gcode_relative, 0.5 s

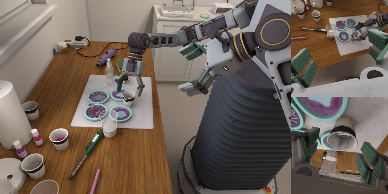R 642 -24 79, 19 49 -85, -93 37 0, 88. L 479 225 343, 65 -37 -67, -12 -92 38, 112. Camera 626 701 635, -7 -78 -63, -100 4 6

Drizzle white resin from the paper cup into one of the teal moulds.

T1 G91 G1 X4.6 Y12.1 Z-19.5 A-0.1 B0.2 C0.1 S77.9
